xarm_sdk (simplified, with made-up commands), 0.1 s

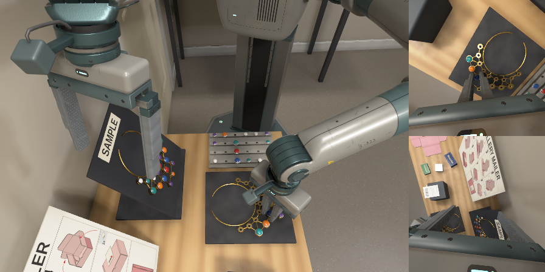R 808 -30 352, 25 0 -97, 0 -100 0, 128. L 661 229 19, 0 0 -100, -43 -90 0, 16. Base. Camera 961 211 697, -55 -28 -79, -40 91 -5
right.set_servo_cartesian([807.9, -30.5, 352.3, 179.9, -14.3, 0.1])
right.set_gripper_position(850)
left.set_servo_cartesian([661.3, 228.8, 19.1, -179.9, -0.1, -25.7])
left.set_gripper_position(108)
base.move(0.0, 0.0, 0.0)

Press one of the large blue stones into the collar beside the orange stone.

right.set_servo_cartesian([808.3, -30.3, 352.1, 179.9, -14.2, 0.1])
left.set_servo_cartesian([660.9, 229.2, 10.5, -180.0, 0.0, -25.7])
left.set_gripper_position(2)
base.move(0.0, -0.2, 0.0)
